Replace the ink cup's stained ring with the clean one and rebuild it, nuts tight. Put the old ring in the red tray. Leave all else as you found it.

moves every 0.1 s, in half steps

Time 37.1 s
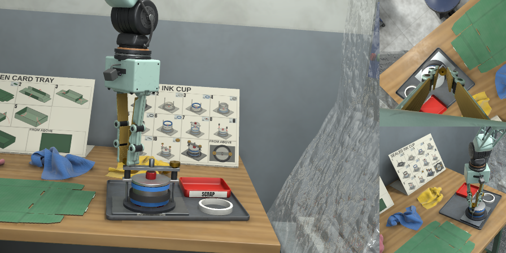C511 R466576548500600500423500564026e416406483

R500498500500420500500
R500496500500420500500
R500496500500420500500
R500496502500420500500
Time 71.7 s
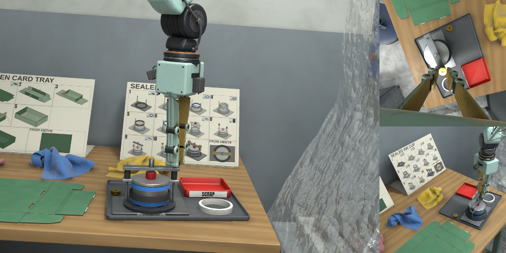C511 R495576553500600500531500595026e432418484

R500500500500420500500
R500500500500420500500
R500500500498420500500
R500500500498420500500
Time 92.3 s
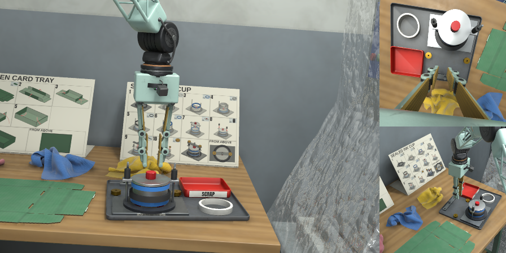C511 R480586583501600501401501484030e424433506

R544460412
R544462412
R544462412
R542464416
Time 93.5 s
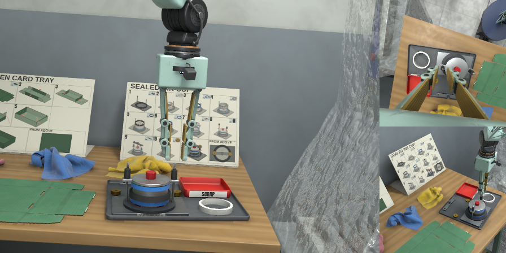C511 R496573553500600500401500484030e431417484

R498526502
R500538500
R500540500
R500534500
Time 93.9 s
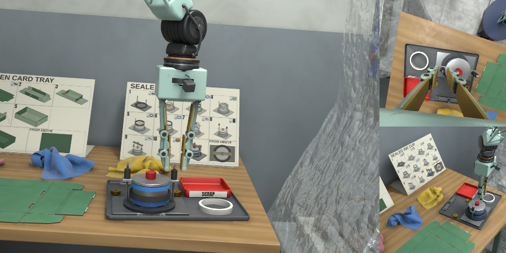C511 R495580553500600499401500484030e433420486

R498522500
R500508498
R500502500
hold
R500500500500500500480
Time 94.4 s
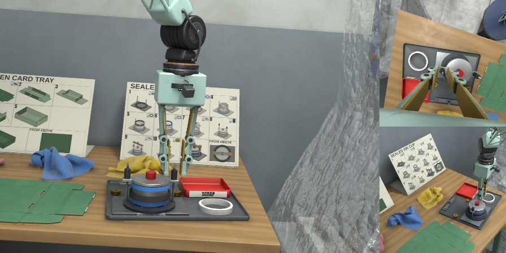C511 R495583553500600499401500484030e434422487

hold
hold
hold
hold
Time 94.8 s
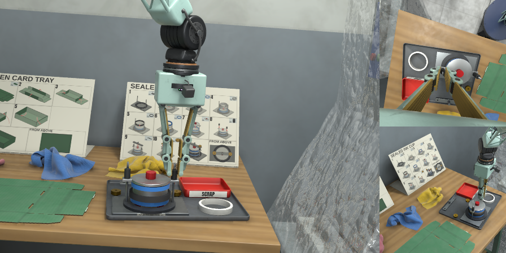C511 R495583553500600499401500484015e434422487

hold
R500500500500500500494
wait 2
R500486500
R500470500
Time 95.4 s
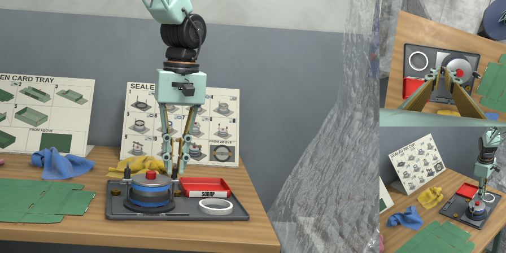C511 R495581553500600500401500484015e434421487

R498454500
R500450502
R499442504
R498440510
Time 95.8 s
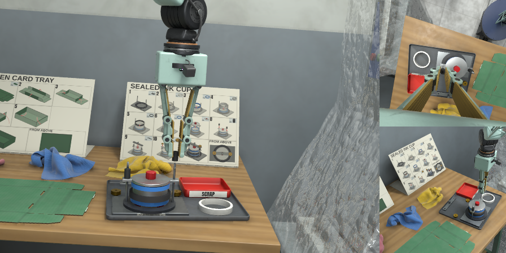C511 R495569553500600500401500484015e431416483

R494460536
R492492564
R490532577
R490560577
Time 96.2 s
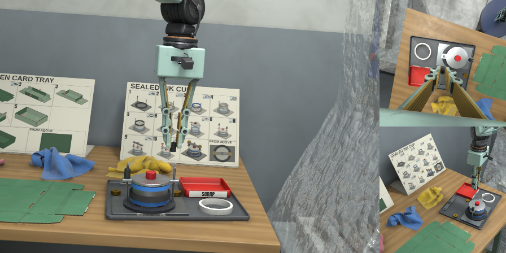C511 R493569566499600498401499484015e429420489

R490574575
R490576573
R490574575
R490574573
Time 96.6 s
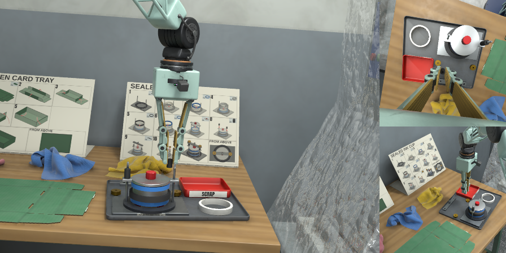C511 R491583580499600498401499484015e431436503

R489576567
R493574556
R497564534
R498550512
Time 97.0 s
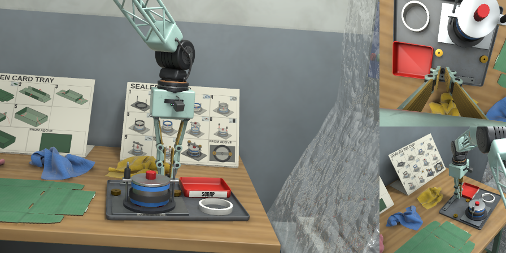C511 R490598592499600497401499484015e432450512

R500534500
R500522500
R500508500
hold
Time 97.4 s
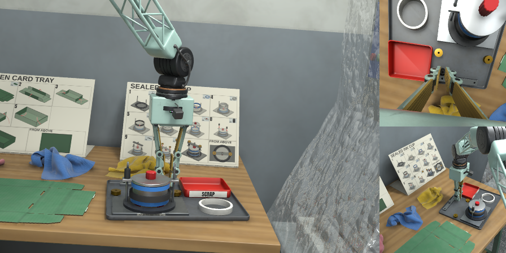C511 R490603592500600500401500484015e433452513

hold
R500504500500500500512
hold
hold
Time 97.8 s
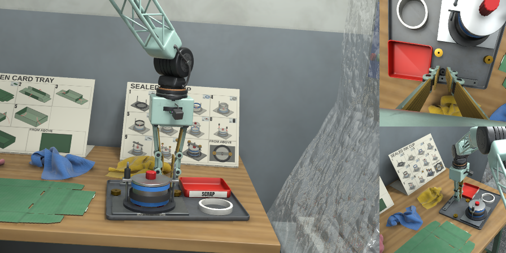C511 R490603592500600500401500484023e433452513

hold
R500492500
R500480500
R498458498500500500503
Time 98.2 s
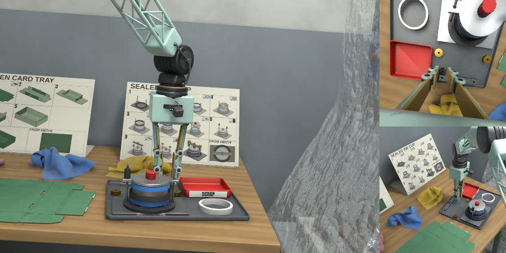C511 R490600592500600500401500484030e433451512

R495436493
R487426478
R478424460
R469434440
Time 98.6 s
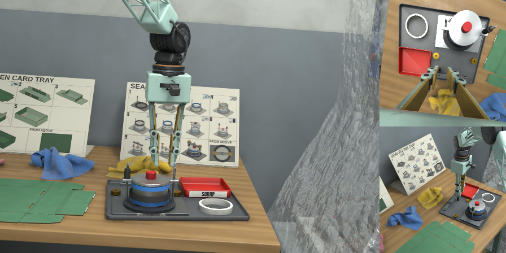C511 R486584586501600501401501484030e429438506

R461450427
R456466420
R454470418
R455470416
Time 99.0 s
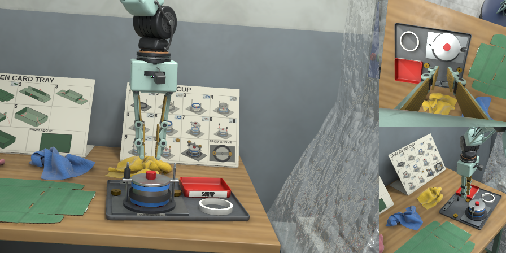C511 R477577568502600502401502484030e422420495

R455472416
R456474420
R461476425
R469486440
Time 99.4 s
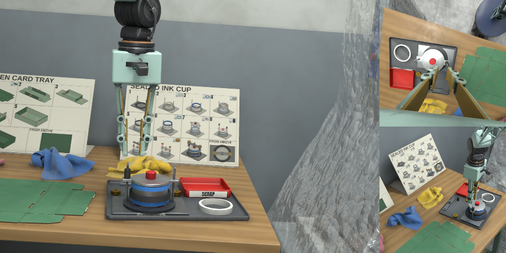C511 R468571553502600502401502484030e416406483

R481502465
R490512484
R499508496
hold
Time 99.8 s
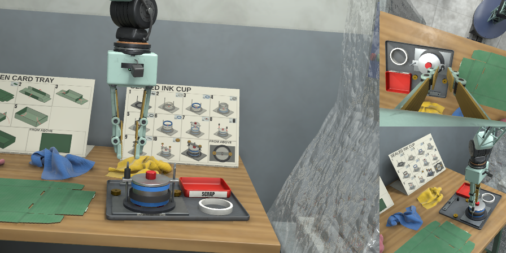C511 R466572548501600500401501484030e415404481

hold
hold
R500512500
R500526500
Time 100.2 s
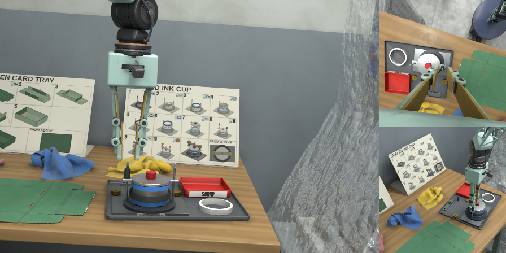C511 R466574548500600500401500484030e415405482

R500540498
R500542498
R500534500
R498522500
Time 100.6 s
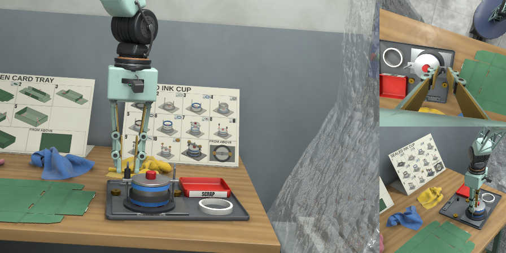C511 R466582548500600499401500484030e418409485

R500510500
hold
hold
R498500500500500500480
hold
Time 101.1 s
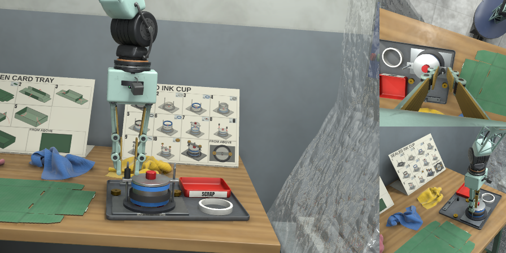C511 R466583548500600500401500484030e418410486

hold
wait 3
R500500500500500500494
hold
hold
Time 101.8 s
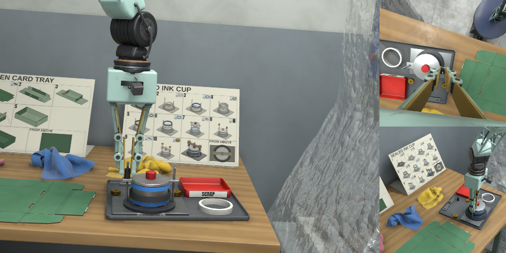C511 R466583548500600499401500484015e418410486

R500486500
R500470500
R500456500
R500450500
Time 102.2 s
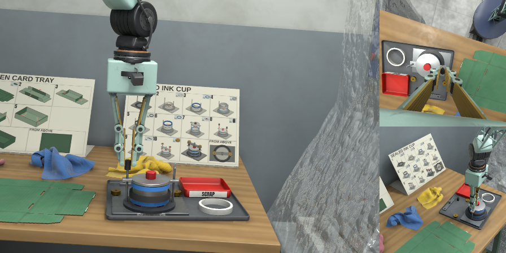C511 R466576548500600500401500484015e416407483

R500442502
R498440510
R490460535
R480490562
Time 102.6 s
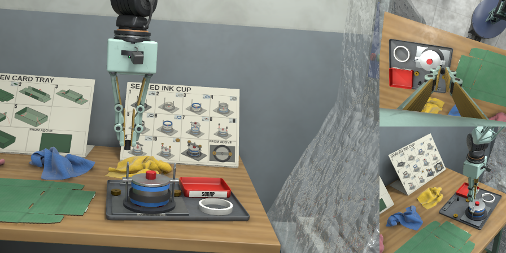C511 R465565551500600500401500484015e412402480

R476532575
R476560573
R477574571
R477576571
